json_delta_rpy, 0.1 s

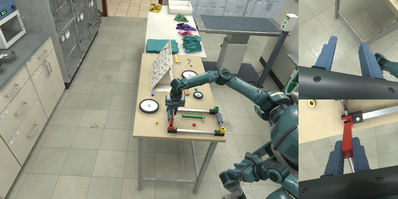R 577 -379 997, 0 0 -100, -96 29 0, 15. L 430 51 1014, 28 -61 -74, -91 -42 0, 38. Base. Camera 977 445 1882, -21 -72 -66, -97 25 4

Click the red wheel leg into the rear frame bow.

{"right": {"position": {"x": 0.1, "y": 0.3, "z": -2.6}, "grip": 0.00}}
